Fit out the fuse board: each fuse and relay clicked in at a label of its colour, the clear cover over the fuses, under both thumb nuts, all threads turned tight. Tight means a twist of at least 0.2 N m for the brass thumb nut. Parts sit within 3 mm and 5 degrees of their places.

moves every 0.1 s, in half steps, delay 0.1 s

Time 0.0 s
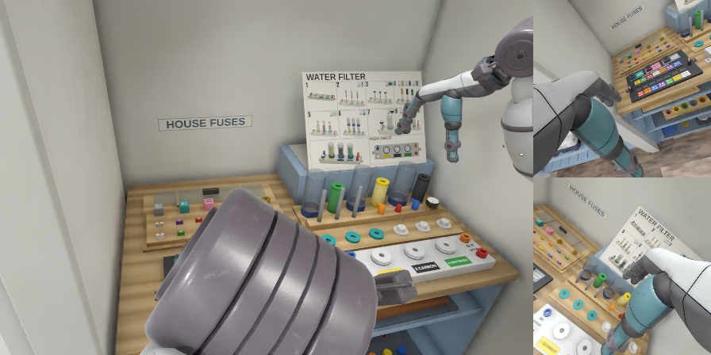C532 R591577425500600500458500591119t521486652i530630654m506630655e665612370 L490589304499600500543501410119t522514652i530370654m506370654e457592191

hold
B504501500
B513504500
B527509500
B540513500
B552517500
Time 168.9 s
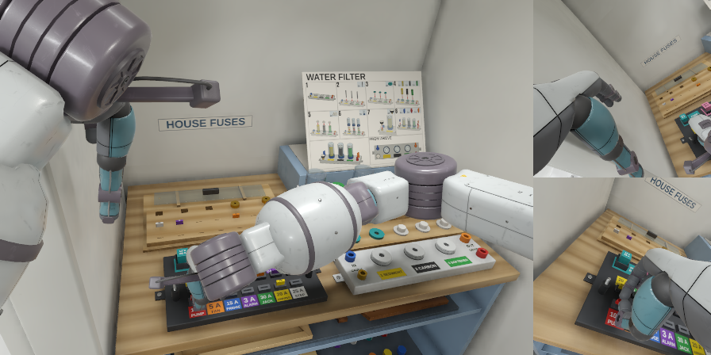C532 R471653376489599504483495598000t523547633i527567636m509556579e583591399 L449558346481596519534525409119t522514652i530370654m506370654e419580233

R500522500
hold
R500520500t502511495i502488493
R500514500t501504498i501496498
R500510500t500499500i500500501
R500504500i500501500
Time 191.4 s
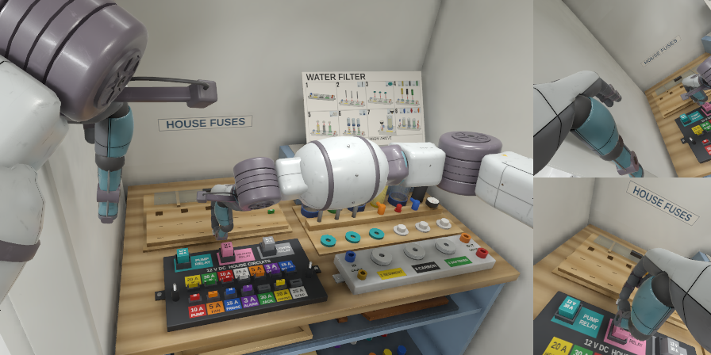C532 R480641414483598500477495597000t524547633i527567636m508554584e609582410 L449558347481596519534525409119t522514652i530370654m506370654e419580232

R599504450e580504510
R599508450498502499500t502512494i502487493m500500498e577506507
R597510451t502513493i498488492e577506503
R594512454498502499500e572508500
R587514457e567508499
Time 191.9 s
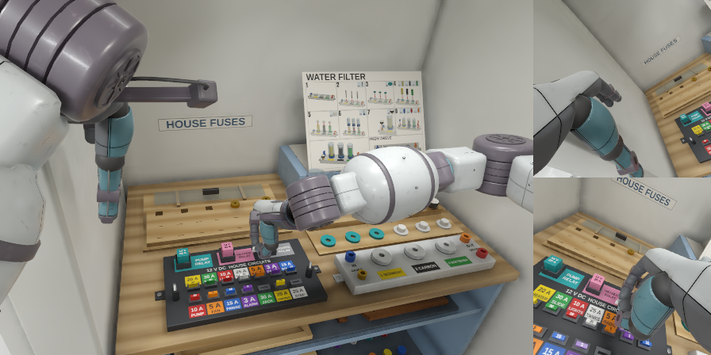C532 R505642401482598500478496598000t524547634i527566636m509555581e630583412 L449558347481596519534525409119t522514652i530370654m506370654e419580233

R575518462t503515492i503486491m500500499e559510497
R565520469e550510495
R550524476498502499500
R537526483
R521522491m500501499
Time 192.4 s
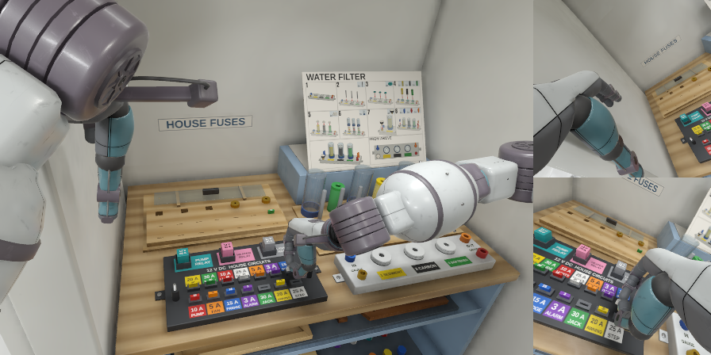C532 R523646392482598500479497598000t524547634i528566636m509555580e644586411 L449558347481596519534525409119t522514652i530370654m506370654e419580233

R509520494
hold
R498504500
hold
hold
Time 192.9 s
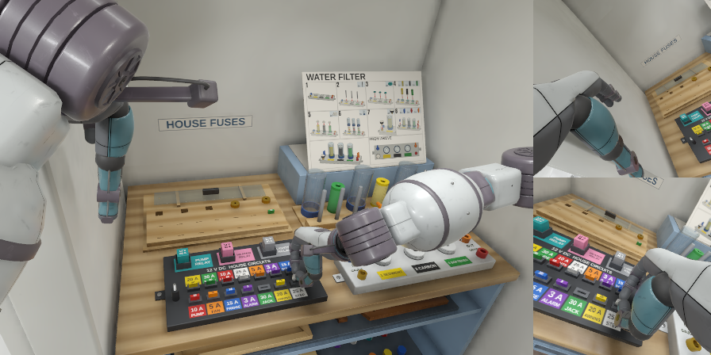C532 R526650391483598499480497598000t524547634i528566636m509556579e646589410 L449558347481596519534525409119t522514652i530370654m506370654e419580233

R500502500499498496500
R502506500
R500508500499498496500
R502510500
R500514500
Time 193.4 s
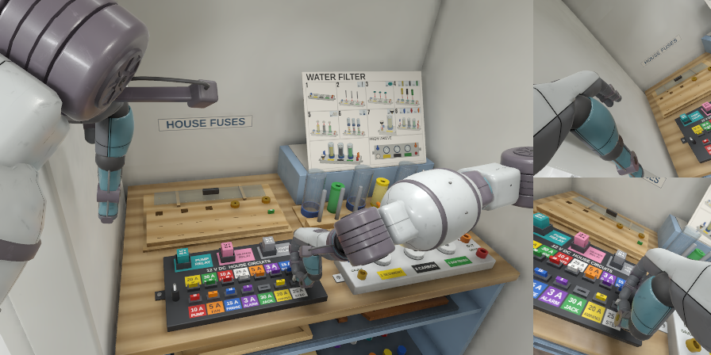C532 R526651391485599499479498598000t524547634i528566636m509556579e646589410 L449558347481596519534525409119t522514652i530370654m506370654e419580233

R500520500
R500522498e498506499
R500524498e498506499
R498524500e498508499
hold
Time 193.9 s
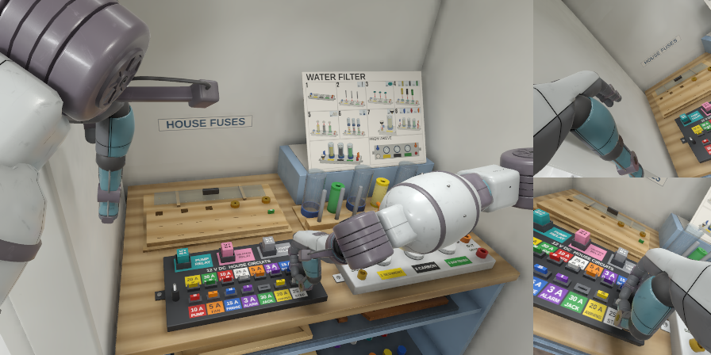C532 R526653391485599499478498598000t524547634i528567636m509556579e646589410 L449558346481596519534525409119t522514652i530370654m506370654e419580233

R500524500
hold
hold
R500518498t501508497i501492497
R500510498t500500501i500499500
R500506498t500499500i500501500
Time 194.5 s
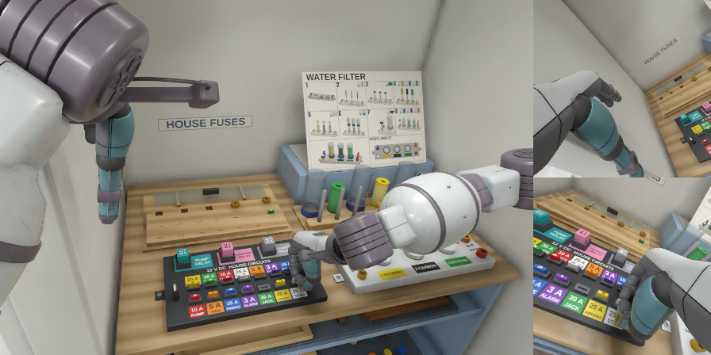C532 R526653391485599499479498598000t524547633i528567635m509556579e646589410 L449558346481596519534525409119t522514652i530370654m506370654e419580233

R500502498
R500500500t500498500i500501500
R500496500t500498500i500502500
R500488500t500495500i499506500m500500501
R499478502t500491500i498510500m500499506
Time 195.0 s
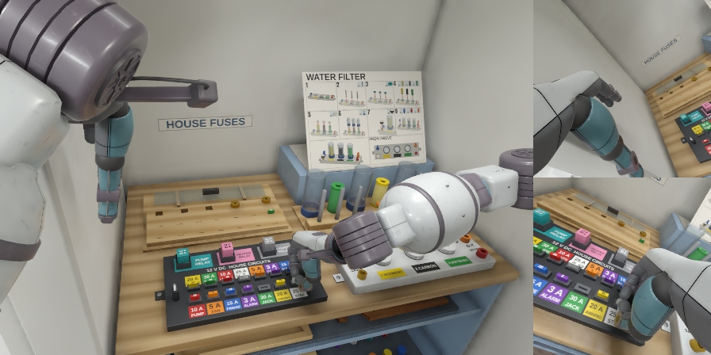C532 R526653391485599498478498598000t524545633i528568635m509556579e645589410 L449558346481596519534525409119t522514652i530370654m506370654e419580233

R495468515t500493500m500500507e503476505
R493462532500498500500t500496500m500500507e508468506
R488464556m500500507e513468505
R485472575500498500500m500499506e515474503
R481476595502498501500m500499505e515476503
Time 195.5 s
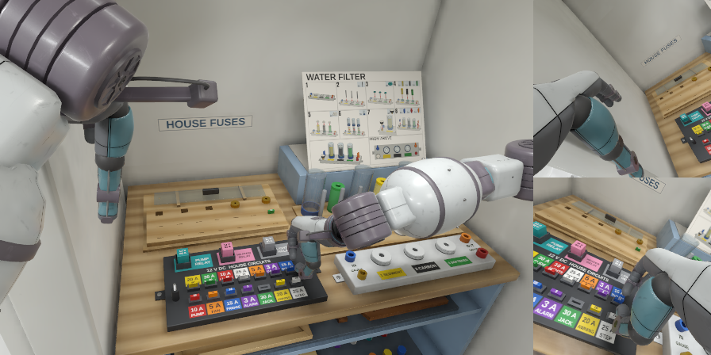C532 R524645397485599498478498597009t524537633i526578635m509556588e647584411 L449558346481596519534525409119t522514652i530370654m506370654e419580233

R479484605m500500502e513482501
R478492610m500500501e504488501
R478494610m500500501e500488502
R478504608502498501500e494496501
R478506608e492498502
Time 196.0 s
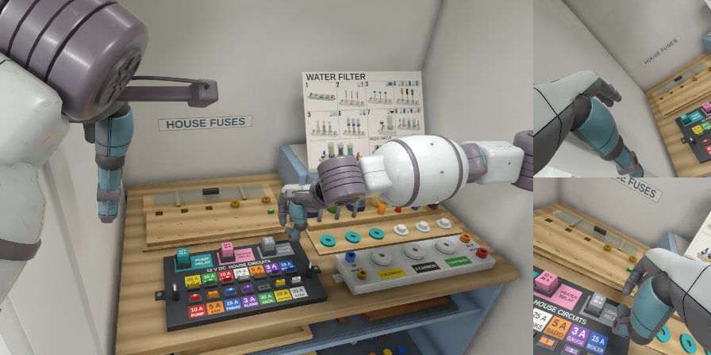C532 R519642423485599499477498597009t524537633i526578635m509555592e648579411 L449558346481596519534525409119t522514652i530370654m506370654e419580233

R479512603502498501500e486500501
R481518597502498501500e484506502
R482522584e482508500
R486528571e482512500
R489530552e485514499
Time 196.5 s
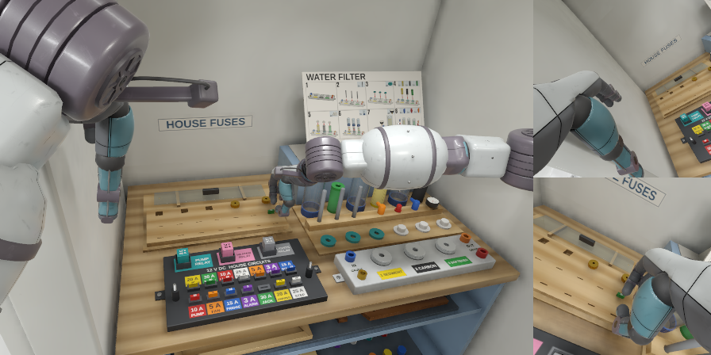C532 R514645448485599499475497597009t524537633i526578635m509555593e644579412 L449558347481596519534525409119t522514652i530370654m506370654e419580233

R494534534502498501500e489518498
R496530517e495516497
R497522507e498512499
R500514500e500508498
Re500504500
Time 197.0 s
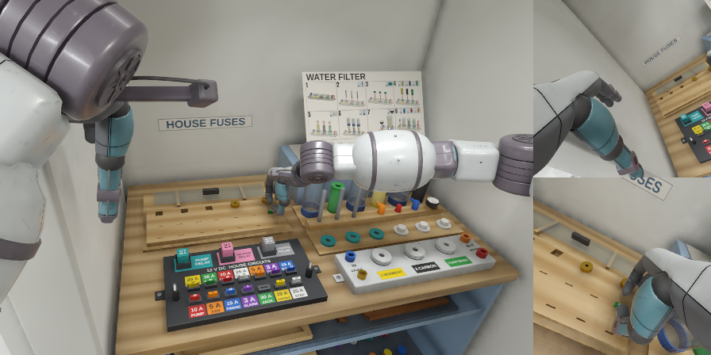C532 R513651457484599500474496596009t524537633i526578635m509555593e642582411 L449558347481596519534525409119t522514652i530370654m506370654e419580233

hold
R500502500
Rt500502500i500498500
R500508500t500505500i500495500
R500516498
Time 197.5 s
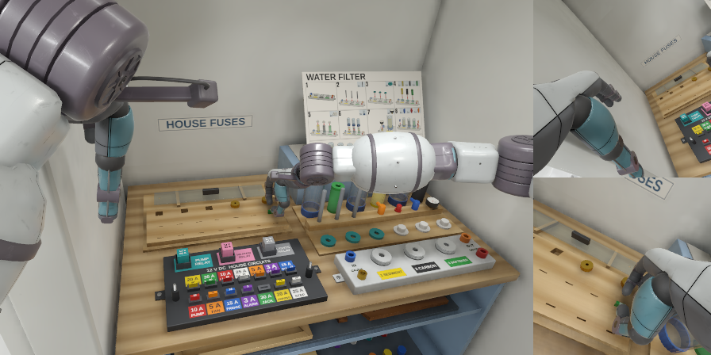C532 R513652457484599500474496596008t524538633i526578635m509555593e642583411 L449558347481596519534525409119t522514652i530370654m506370654e419580233

R500518498i501495500
R500510500t500503500i501495500
Ri501495500
Rt500503500i500495500
R500500500t500504500i500495500
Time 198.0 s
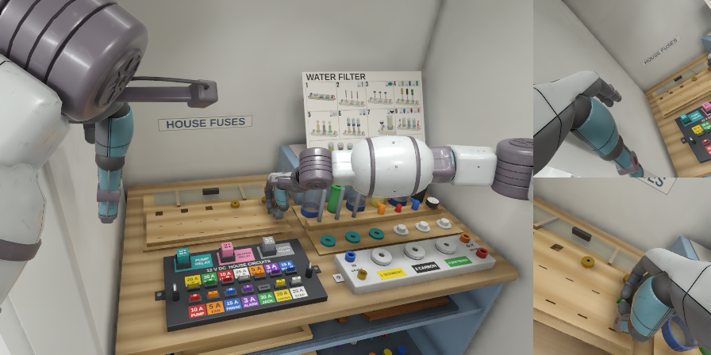C532 R513655456484599500474496596000t524543633i527570636m509555593e641584411 L449558347481596519534525409119t522514652i530370654m506370654e419580233

Rt500504500
Rt500499500i500499500
Rt501501499i501498498m500500499
Rt501502498i501497497m500500496
hold
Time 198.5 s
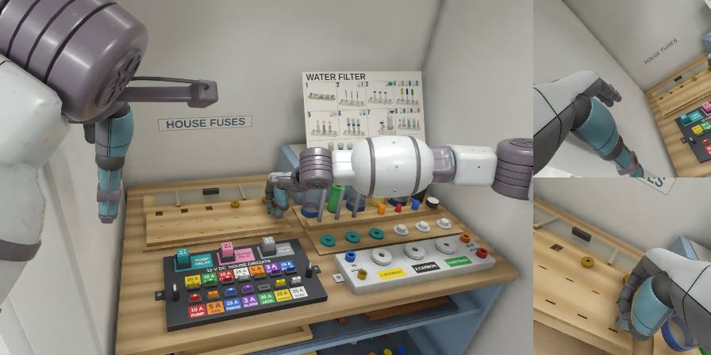C532 R513655456484599500474496596000t524545633i528567636m509555593e641584411 L449558346481596519534525409119t522514652i530370654m506370654e419580233

R500500500t500503499i500497499m500500496
R500490500m500500497
R500480498t500503499
R499464486500502500500t501504498i501496498
R499458467t501505498i501495498e505478503
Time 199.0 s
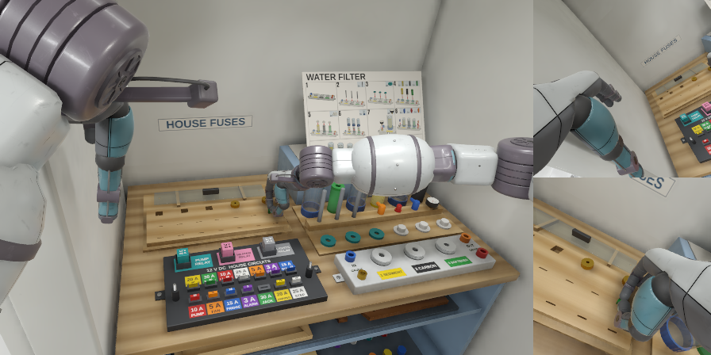C532 R513653456484599500474496596000t524546633i528566635m509555587e642584411 L449558347481596519534525409119t522514652i530370654m506370654e419580233

R497456441500502500500t501506498m500500499e505476503
R494462419500502500500t501507497i501494497e502482501
R493472399m500500498e496492501
R493478391498502500500t501508496i501493496e492496502
R492486385e484502502
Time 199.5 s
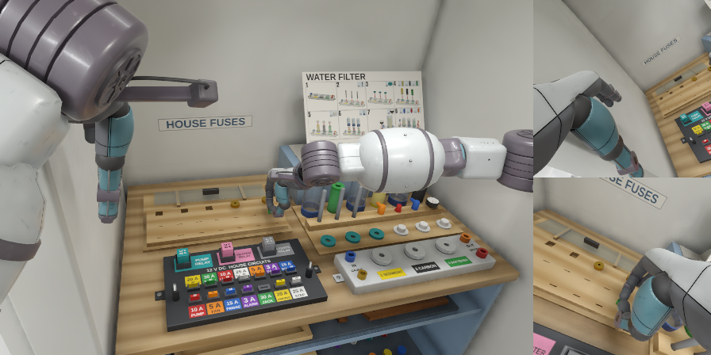C532 R511643440483599501476495597000t524546633i528566636m509555586e643579412 L449558346481596519534525409119t522514652i530370654m506370654e419580233

R492492385498502499500t501509496i502492496m500500499e476504501
R491498383498502499500e469508501
R493504382498502499500t501510495i502491495m500500498e465512500
R492508387498502499500t501511495i501489494e458516497
R492512393e454520496
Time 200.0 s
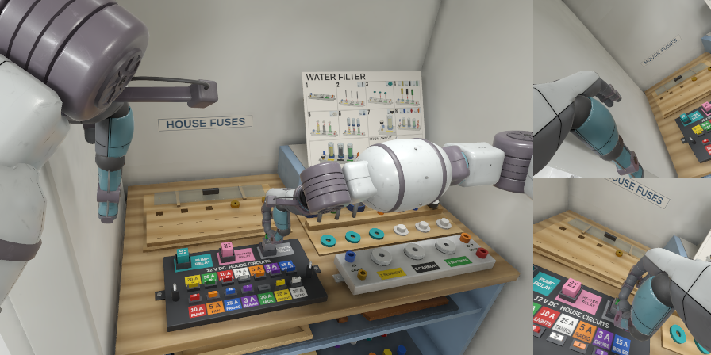C532 R509641411483598500478496597000t524546633i529566636m509555584e637581412 L449558347481596519534525409119t522514652i530370654m506370654e419580233

R493518407498502499500t502512494i502488493m500500498e456522496
R494524421e462524496
R496526439498502500500t502513493i503487492e470524495
R498530455
R499526476t502514492i502487491m500501499
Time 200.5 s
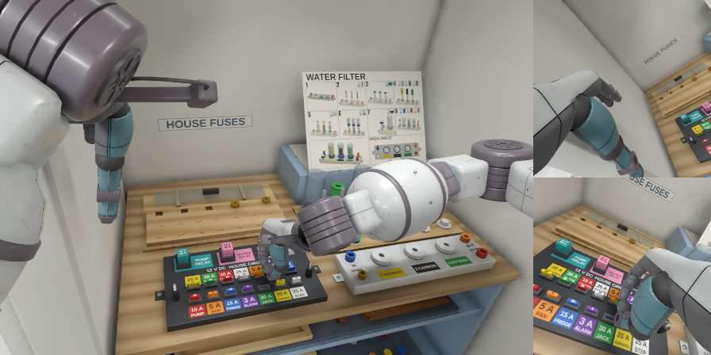C532 R508646389483598499479497598000t524546634i528566636m509555581e627587411 L449558346481596519534525409119t522514652i530370654m506370654e419580233

R500522490
Rt502516491i503486490m500501498
hold
hold
hold
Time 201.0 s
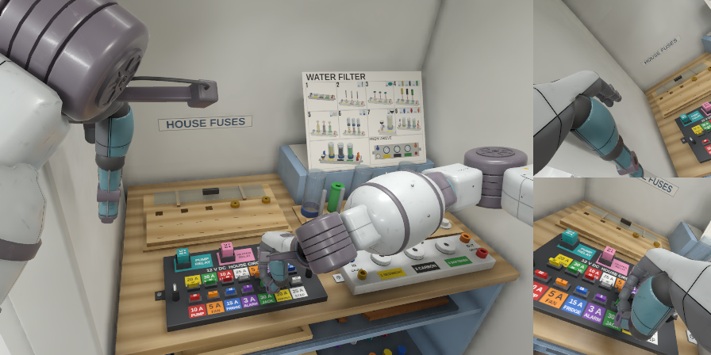C532 R508650386483598499479497598000t524546634i528566636m509556580e626590410 L449558347481596519534525409119t522514652i530370654m506370654e419580233

R500504500506504501500
R500506500511506502500
R500510498508504500500
R498510499
R498514499502500500500
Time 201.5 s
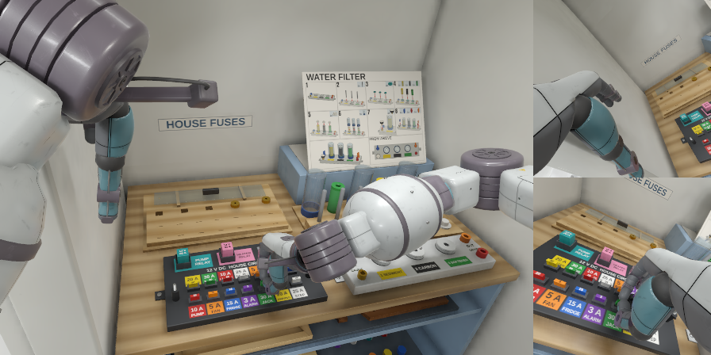C532 R508651386482598504482492598000t524546634i528566636m509556579e624591410 L449558347481596519534525409119t522514652i530370654m506370654e419580233

R500518500e498504499
R500524500e498506499
R498526500e500508498
R498524500
R500524500
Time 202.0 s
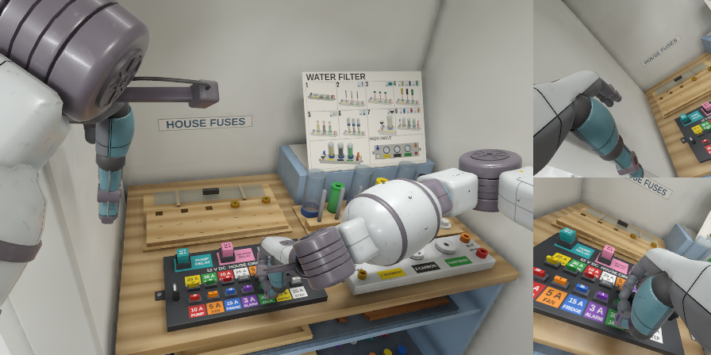C532 R507653386482598506482491598000t524547633i529567636m509556579e623592410 L449558346481596519534525409119t522514652i530370654m506370654e419580233

Rt502514493m500500499
hold
hold
R498516500t501511495i501488494
R498510500t500504499i500496499
R500506500t501500500i501500500
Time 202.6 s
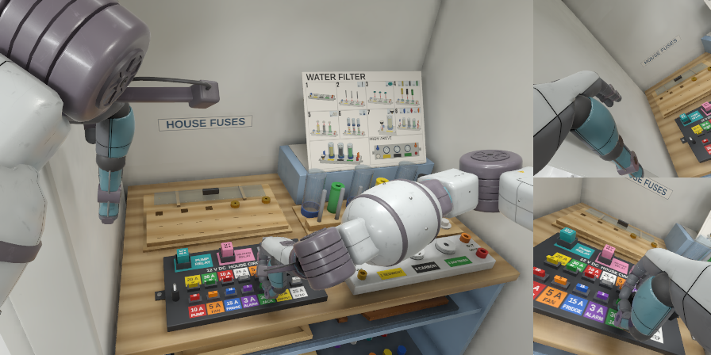C532 R507653386482598505482491598000t524546632i528567635m509556578e623592409 L449558346481596519534525409119t522514652i530370654m506370654e419580233

R500504500t501499500i501501500
R500502500
R500498500t500498500i500502500
R500488500t500496500i500504500
R499478502t500493500i499509500m500499504
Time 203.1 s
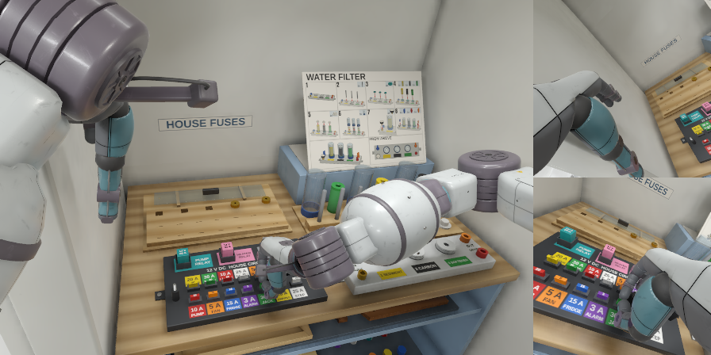C532 R507653386482598505482492598000t524545632i529568635m509556578e623592409 L449558347481596519534525409119t522514652i530370654m506370654e419580233

R493470514t500490500i498512500m500498509e499478506
R484466530t500492501m500499510e499472506
R475468553498502500500t500496501i498505500m500499509e499470506
R469474571m500500506e499474504
R461480587e497478505
